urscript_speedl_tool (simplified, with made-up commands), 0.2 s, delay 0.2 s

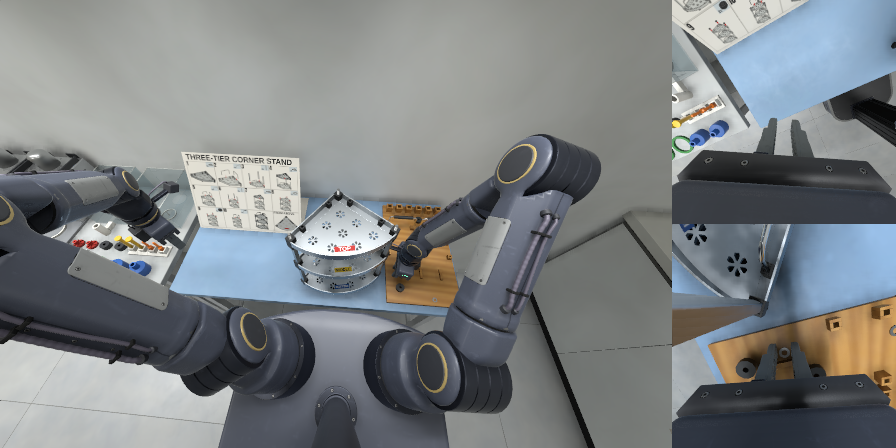R 214 759 300, -9 100 2, 25 0 97, 20. L -446 553 303, 0 100 0, 82 0 -57, 20. Base. Camera 784, 0 84 55, 100 0 0

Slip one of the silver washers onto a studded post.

right: speedl(in_tool([0.000, 0.000, 0.000, 0.00, 0.00, 0.00]), a=5)
right: rq_move(255)
left: speedl(in_tool([0.000, 0.000, 0.000, 0.00, 0.00, 0.00]), a=5)
left: rq_move(210)
set_base([0.000, 0.000, 0.00])
